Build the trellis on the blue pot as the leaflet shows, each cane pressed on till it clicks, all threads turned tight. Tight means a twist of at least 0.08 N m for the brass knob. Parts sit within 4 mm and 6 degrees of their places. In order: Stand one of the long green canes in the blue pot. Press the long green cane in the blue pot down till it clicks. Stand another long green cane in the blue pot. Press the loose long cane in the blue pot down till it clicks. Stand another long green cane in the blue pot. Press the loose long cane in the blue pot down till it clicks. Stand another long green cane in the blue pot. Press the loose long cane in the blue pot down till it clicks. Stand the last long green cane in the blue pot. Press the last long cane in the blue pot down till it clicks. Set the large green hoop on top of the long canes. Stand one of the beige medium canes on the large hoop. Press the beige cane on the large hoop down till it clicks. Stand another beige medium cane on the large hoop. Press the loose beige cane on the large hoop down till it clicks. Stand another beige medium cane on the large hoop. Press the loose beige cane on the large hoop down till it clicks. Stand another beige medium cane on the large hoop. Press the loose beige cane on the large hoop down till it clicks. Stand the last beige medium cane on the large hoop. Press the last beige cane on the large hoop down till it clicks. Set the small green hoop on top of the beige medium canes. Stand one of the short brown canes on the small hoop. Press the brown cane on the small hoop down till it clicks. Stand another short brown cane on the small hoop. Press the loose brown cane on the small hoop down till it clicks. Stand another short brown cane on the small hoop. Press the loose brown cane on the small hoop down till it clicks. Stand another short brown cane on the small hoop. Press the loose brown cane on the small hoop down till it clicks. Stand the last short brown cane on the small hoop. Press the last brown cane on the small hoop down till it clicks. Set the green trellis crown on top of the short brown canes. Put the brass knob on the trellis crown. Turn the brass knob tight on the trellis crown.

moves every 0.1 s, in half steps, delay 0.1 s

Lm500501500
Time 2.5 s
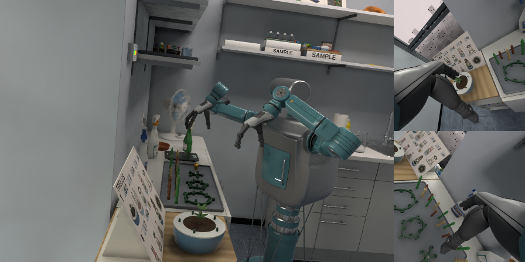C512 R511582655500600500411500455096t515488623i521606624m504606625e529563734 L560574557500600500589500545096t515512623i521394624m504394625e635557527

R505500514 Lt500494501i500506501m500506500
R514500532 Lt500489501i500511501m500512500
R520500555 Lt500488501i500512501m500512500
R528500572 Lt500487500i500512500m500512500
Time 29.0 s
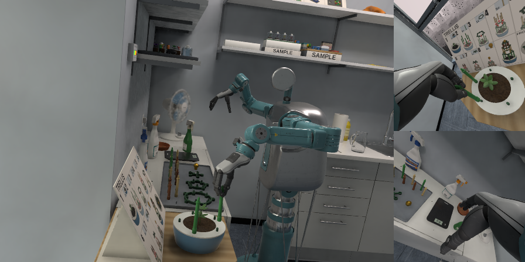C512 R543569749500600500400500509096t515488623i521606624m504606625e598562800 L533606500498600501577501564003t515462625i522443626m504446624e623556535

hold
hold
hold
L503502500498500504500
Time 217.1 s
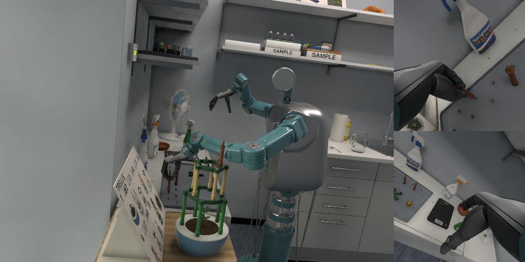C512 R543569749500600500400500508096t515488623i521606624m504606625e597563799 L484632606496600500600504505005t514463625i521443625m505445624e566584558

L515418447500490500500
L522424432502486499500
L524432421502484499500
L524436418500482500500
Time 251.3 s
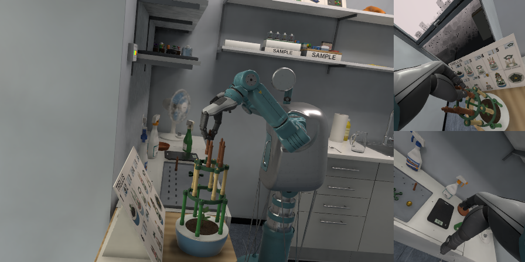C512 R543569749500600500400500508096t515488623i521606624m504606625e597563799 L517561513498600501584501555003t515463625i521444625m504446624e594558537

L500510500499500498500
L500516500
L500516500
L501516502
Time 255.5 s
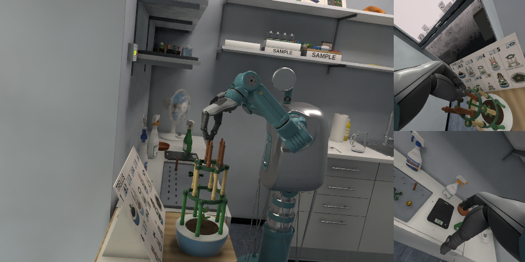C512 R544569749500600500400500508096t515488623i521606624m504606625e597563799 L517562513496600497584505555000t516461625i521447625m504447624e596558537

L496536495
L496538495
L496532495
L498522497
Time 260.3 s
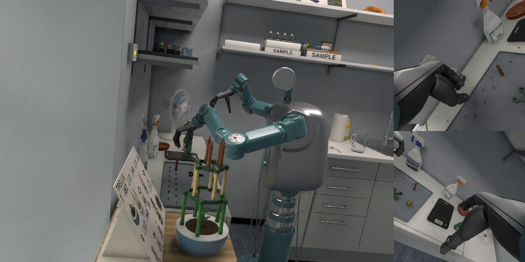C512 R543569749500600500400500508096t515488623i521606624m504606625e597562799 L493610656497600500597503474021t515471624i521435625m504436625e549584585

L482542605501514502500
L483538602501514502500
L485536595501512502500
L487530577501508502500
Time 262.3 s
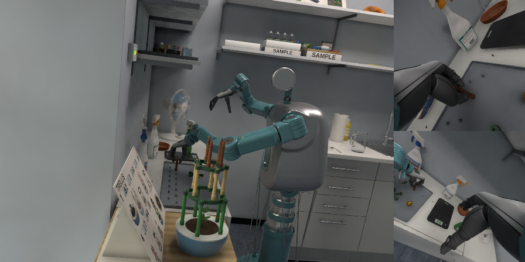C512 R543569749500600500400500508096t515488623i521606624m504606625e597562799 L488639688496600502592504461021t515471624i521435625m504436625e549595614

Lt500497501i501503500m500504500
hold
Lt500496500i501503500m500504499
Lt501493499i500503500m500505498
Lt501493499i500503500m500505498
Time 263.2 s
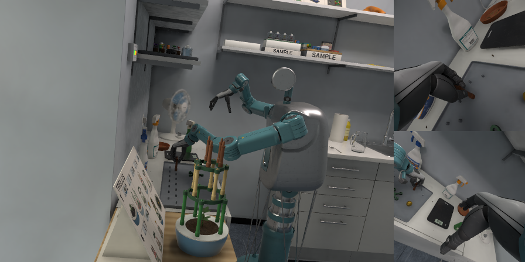C512 R543569749500600500400500508096t515488623i521606624m504606625e597562799 L488639688496600502592504461005t516462625i522443625m504443624e549595614

Lt499492498m500504499
Lt498491497i499504499m500506497
Lt498493498i499506498
Lm501506497
hold
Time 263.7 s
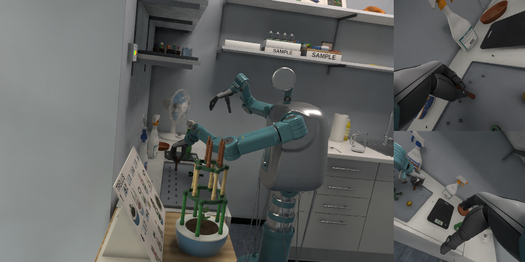C512 R543569749500600500400500508096t515488623i521606624m504606625e597562799 L488639688496600502592504461003t515462625i521443625m503444624e549595614

L500496500e496492498
L500472500e491482494
L499442498
L499416496
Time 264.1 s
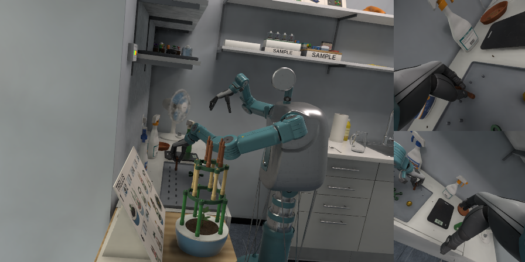C512 R543569749500600500400500508096t515488623i521606624m504606625e597563799 L488637688496600502592504461004t515463625i521445625m504444624e548593614

L500398490
L502392479500498500500
L505394466500496500500
L506398454500494500500e487452465
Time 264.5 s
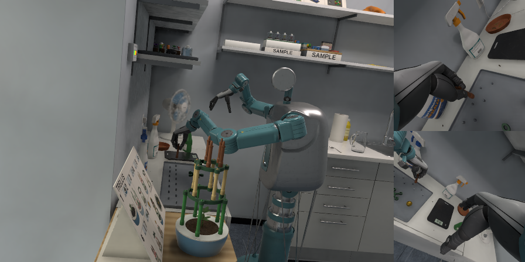C512 R543569749500600500400500508096t515488623i521606624m504606625e597563799 L488614685496600502593504462004t515463625i521445625m504444624e544583610

L507404442499494498500e488452457
L510414429499492498500
L510426419499492498500
L510436409502492499500
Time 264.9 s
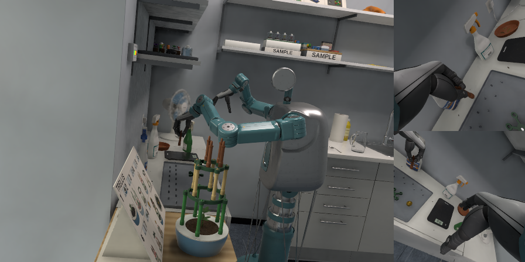C512 R543569749500600500400500508096t515488623i521606624m504606625e597563799 L490595671496600502594504467004t515463625i521445625m504445624e543575599

L511446403500490497500
L513456399499490498500
L513462396499490498500
L514470391499488498500
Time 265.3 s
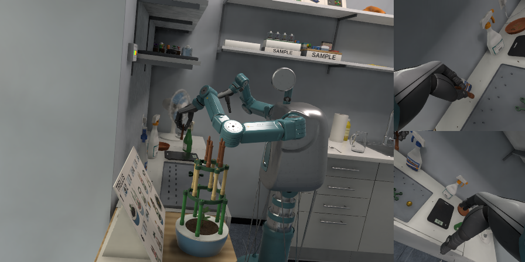C512 R543569749500600500400500508096t515488623i521606624m504606625e597563799 L492584651496600502596504474004t515463625i521445625m504445624e546572584

L514476391499488498500e534488421
L514478391500488500500
L514478391500488500500
L514480391500488497500
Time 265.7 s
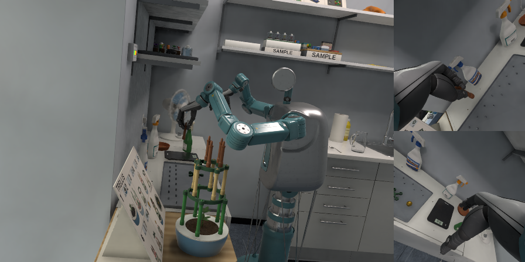C512 R543569749500600500400500508096t515488623i521606624m504606625e597563799 L495578627496600502598504482004t515463625i521445625m504445624e554570567

L512478392500488497500
L512478392499488498500
L514478391499488498500
L514478391500488500500
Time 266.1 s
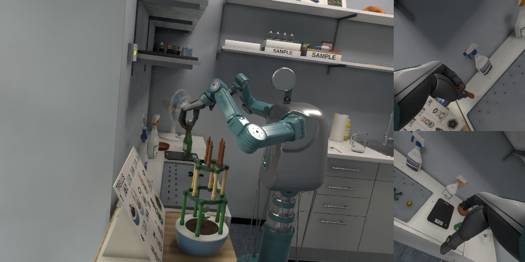C512 R543569749500600500400500508096t515488623i521606624m504606625e597563799 L498574604497600502600503491004t515463625i521445625m504445624e565568555

L514478391500486500500
L514478391499486498500
L514478391499488498500
L514480391500488500500
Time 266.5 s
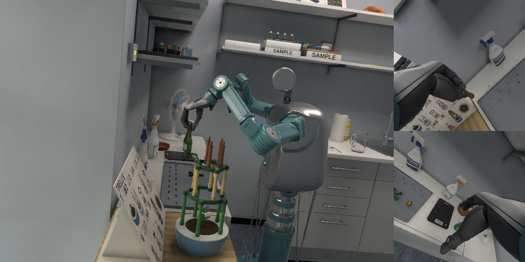C512 R543569749500600500400500508096t515488623i521606624m504606625e597563799 L502569581498600502600502500004t515463625i521445625m504445624e575566546

L513478389500488500500e546480471
L513478389499488498500
L514478391499488498500
L515478392500490500500
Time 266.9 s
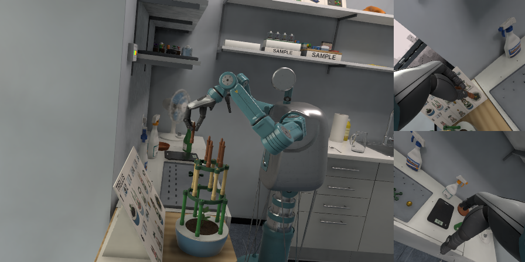C512 R543569749500600500400500508096t515488623i521606624m504606625e597562799 L505564557498600502600502509004t515463625i521445625m504445624e583562542

L514478391500490500500
L514478391500490500500
L512478392500490500500
L512478392497490500500
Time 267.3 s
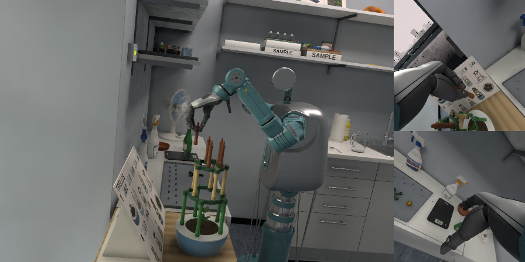C512 R543569749500600500400500508096t515488623i521606624m504606625e597562799 L508560534498600503599502516004t515463625i521445625m504444624e585559541

L512480392497492500500
L512486395497494500500
L511496403498494501500
L509518434
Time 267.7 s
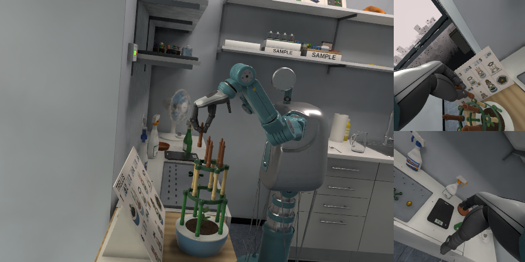C512 R543569749500600500400500508096t515488623i521606624m504606625e597562799 L511556511498600502598501521004t515463625i521445625m504444624e581552543

L505534466497498500500
L501528487
L498510497
hold
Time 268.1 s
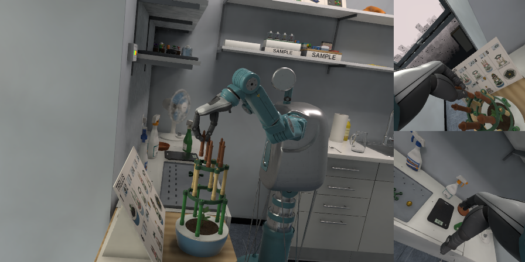C512 R543569749500600500400500508096t515488623i521606624m504606625e597563799 L512561504498600502597501522004t515463625i521445625m504444624e582554543

hold
hold
L500506500502498499500
L497512500
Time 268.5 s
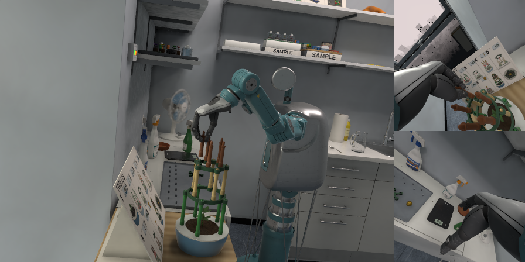C512 R543569749500600500400500508096t515488623i521606624m504606625e597562799 L512562504498600502597501523004t515463625i521445625m504444624e582554542

L497516500502500499500
L500516500
L502516499
L500514500
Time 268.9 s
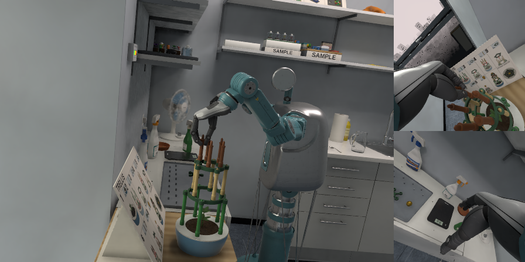C512 R543569749500600500400500508096t515488623i521606624m504606625e597562799 L511565504499600502597500523004t515463625i521445625m504444624e583555542

L500510500
hold
hold
hold
Lt499498499i500502499m500503499
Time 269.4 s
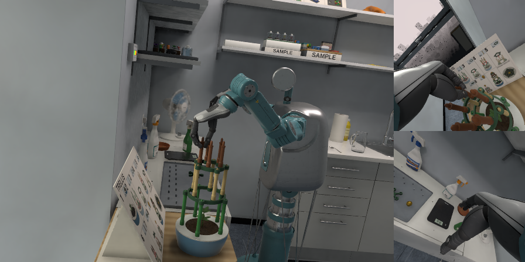C512 R543569749500600500400500508096t515488623i521606624m504606625e597562799 L511566504499600502597501523004t515463625i521445625m504445624e584557541

L500498500t500499500i500500501m500501500
L500496500t500501500i500499500m500499500
Lt500501500i500498500m500498500
L500498500t500502500i500497500m500497500
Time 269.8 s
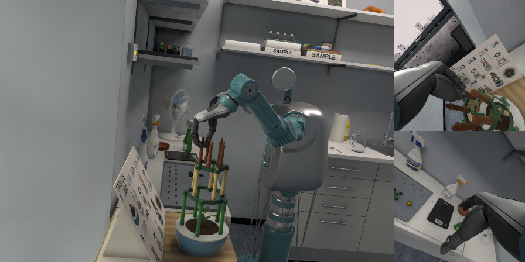C512 R543569749500600500400500508096t515488623i521606624m504606625e597562799 L511566504499600502597501523006t515465626i521444625m504444625e584556542

L500498500t500503500i500496500m500497500
L500496500t500506499i500493500m500493500
L499494498t500504499i500496500m500495500
L499488498497500502500t500502499m500498501
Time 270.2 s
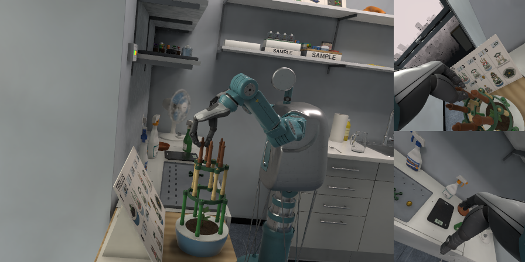C512 R543569749500600500400500508096t515488623i521606624m504606625e597562799 L511565504499600503597501523016t515469625i521438625m504438624e583556542

L500482500494500505500
L502482499t500499500
L502484499
hold
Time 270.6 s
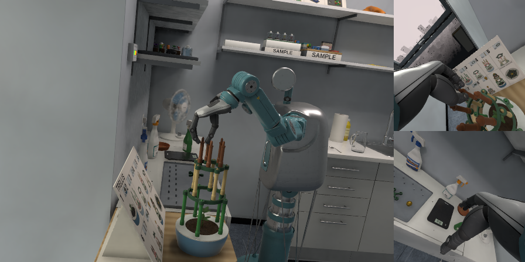C512 R543569749500600500400500508096t515488623i521606624m504606625e597562799 L511562504497600500597503523017t515470625i521437625m504438625e583555542

hold
hold
Lt500494500i500505500m500505500
hold
Lt500494500i500505500m500506500
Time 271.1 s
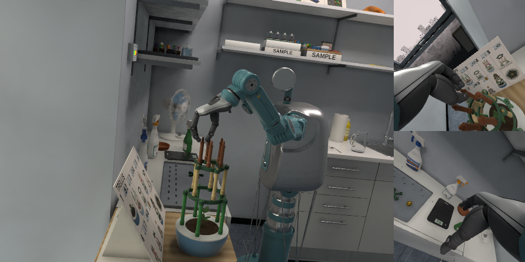C512 R543569749500600500400500508096t515488623i521606624m504606625e597562799 L511561504497600500597503523012t515467625i521440626m504440626e583555542

Lt500494500i500505500m500506500
Lt500494500i500505500m500506500
Li500506500m500503500
Lt500495498i500502499m500502498
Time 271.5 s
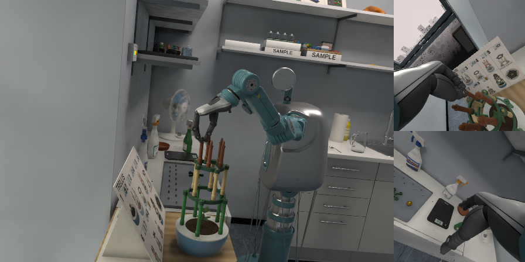C512 R543569749500600500400500508096t515488623i521606624m504606625e597562799 L511561504497600500597503523002t515462625i521445626m504445626e583555542

L500504500t500494497i500502498m500502498
L499508498m500503498
L500514497
L500520497t500496499i500503499
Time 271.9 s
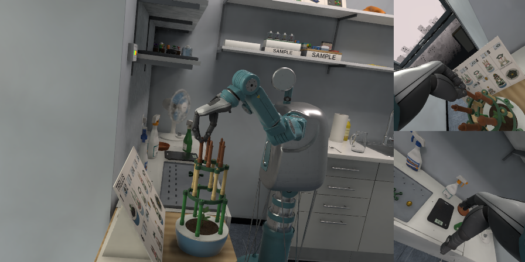C512 R543569749500600500400500508096t515488623i521606624m504606625e597562799 L511562504496600500597504523000t515460624i521445625m504445626e583555542

L499524496
L498528494
L496530495
L495534494
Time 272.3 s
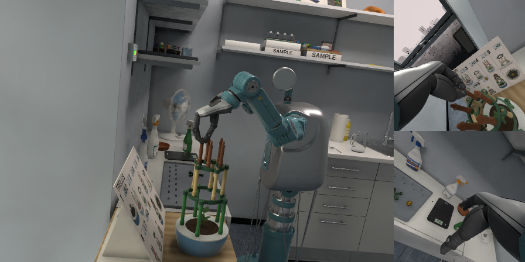C512 R544569749500600500400500508096t515488623i521606624m504606625e597562799 L512562504495600499597505523000t515460624i521445625m504446625e584556541

L495536494
L495532494
L495520494
L495512496
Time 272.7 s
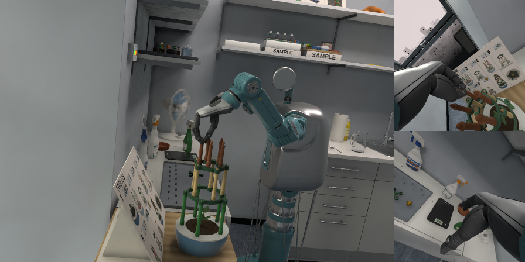C512 R544569749500600500400500508096t515488623i521606624m504606625e597563799 L512562504495600499597506523000t515460624i521446625m504446625e585557541

L496504498
L497502500
L499502498
hold
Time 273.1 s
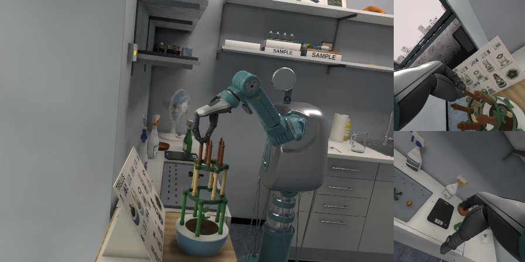C512 R543569749500600500400500508096t515488623i521606624m504606625e597563799 L511562504497600500597503523000t515460624i522445625m503446626e583555542

hold
Lt500496499m501502499
L499500498t500499500i500501500m500501500
Lt500501500i500499500m500499500
L498498501t500501500i500499500m500499500
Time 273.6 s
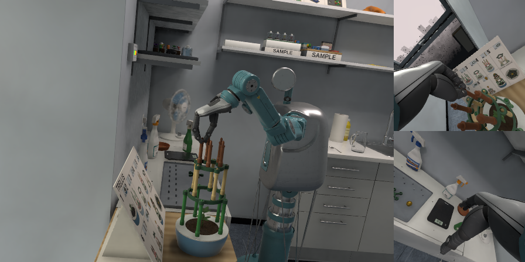C512 R543569749500600500400500508096t515488623i521606624m504606625e597562799 L511562504497600500597503523001t515461625i522445625m504445626e583555542

Lt500502500i500498500m500497500
L500498500t500503500i500497500m500497500
L500498500t500506500i500494500m500493500
L500496500t500511499i500489500m500489499
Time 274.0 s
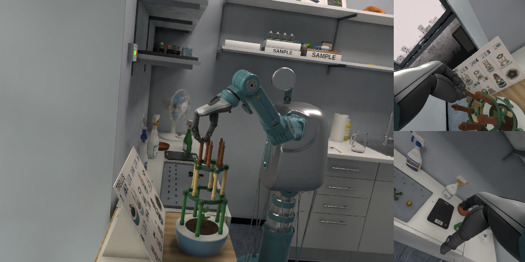C512 R543569749500600500400500508096t515488623i521606624m504606625e597562799 L511561504497600500597503523009t515465625i522441625m504441626e583555542

L500496500t500515499i500485500m500486499
L498490501t500517500i500482500m500484500
L500474510t500518500i500482500m500483500
L501464524t500517500i499483500m500483500
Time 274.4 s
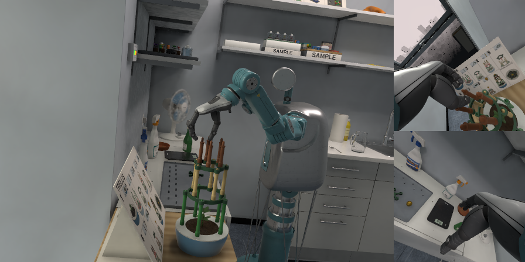C512 R543569749500600500400500508096t515488623i521606624m504606625e597562799 L511559504497600500597503523047t515484624i522421625m504422625e581553543

L501484556500504500500i499490500e519512489
L500516584499508498500
L500540599499510498500
L500544604500510500500
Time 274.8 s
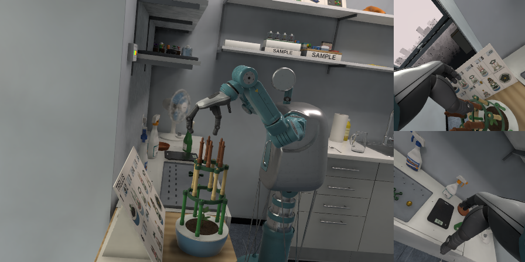C512 R543569749500600500400500508096t515488623i521606624m504606625e597563799 L511559517497600499598503520068t515495624i521411625m504411625e585556541

L501546606503512500500
L504546606504514499500
L502548605503514498500
L501548603502514499500
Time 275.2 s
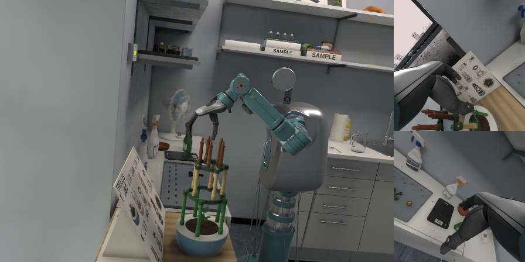C512 R543569749500600500400500508096t515488623i521606624m504606625e597563799 L512569542497600499599503510069t515495624i521411625m504411625e597561536

L500546604502516499500
L501546603502516499500
L501546603502516499500
L500546602502516499500
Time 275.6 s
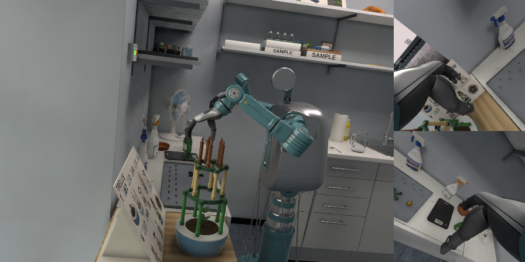C512 R543569749500600500400500508096t515488623i521606624m504606625e597563799 L512578561498600499600502500069t515495624i521411625m504411625e597562536

L500544602502516499500e476516508
L500544602500516500500
L501544603500518500500
L501546603502518499500
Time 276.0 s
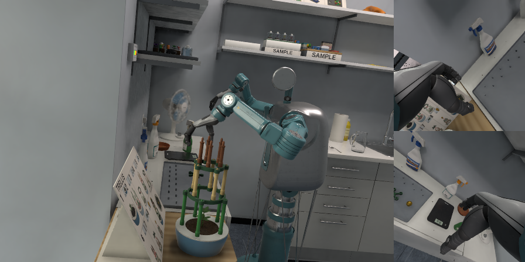C512 R543569749500600500400500508096t515488623i521606624m504606625e597562799 L512587583498600499599502488069t515495624i521411625m504411625e592565538

L500546602502518499500
L500544602502518499500
L502544600500516500500
L500544602500516500500
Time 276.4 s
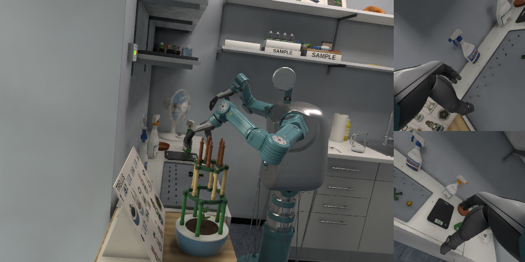C512 R543569749500600500400500508096t515488623i521606624m504606625e597562799 L512598607499600500597501474069t515495624i521411625m504411625e578576547

L501546603500516500500e444534549
L501546603500516500500
L500544602500516500500
L500544602502516499500
